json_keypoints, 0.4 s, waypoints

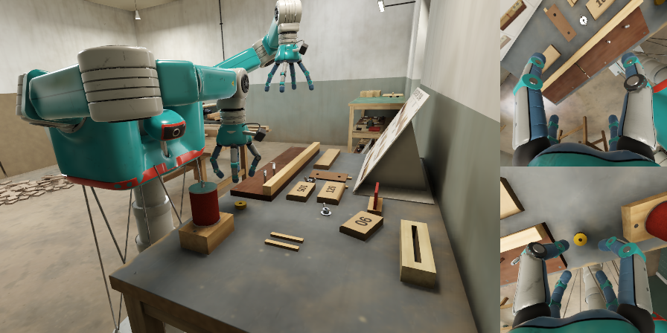R 368 -70 100, -1 -1 -100, -92 -39 1, 60, tips 0 -36 123, 37 0 123, 0 37 123, -37 0 123. L 420 242 291, -1 1 -100, 0 -100 -1, 126, tips 0 73 123, 73 0 123, 0 -73 123, -73 0 123. Base. Camera 660 -649 319, -38 87 -30, 92 38 -5
{"right": {"points": [368.8, -69.4, 220.3, 404.3, -54.3, 99.9, 330.8, -85.7, 100.8], "thumb": [0.0, -36.5, 122.9], "index": [36.7, 0.0, 122.9], "middle": [0.0, 36.9, 123.0], "ring": [-37.2, 0.0, 123.2]}, "left": {"points": [421.3, 240.8, 410.9, 420.3, 168.6, 290.4, 420.5, 314.7, 291.5], "thumb": [0.0, 72.7, 123.1], "index": [72.8, 0.0, 123.1], "middle": [0.0, -72.8, 123.1], "ring": [-72.8, 0.0, 123.1]}, "base": [0.0, 0.0, 0.000]}

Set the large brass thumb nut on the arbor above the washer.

{"right": {"points": [369.0, -66.5, 192.3, 404.1, -49.0, 72.0, 331.6, -82.8, 72.6], "thumb": [0.0, -36.9, 122.9], "index": [37.4, 0.0, 123.3], "middle": [0.0, 36.9, 122.9], "ring": [-37.1, 0.0, 123.2]}, "left": {"points": [421.1, 240.2, 411.3, 420.2, 168.0, 290.8, 420.4, 314.1, 291.9]}, "base": [0.1, 0.0, 0.000]}
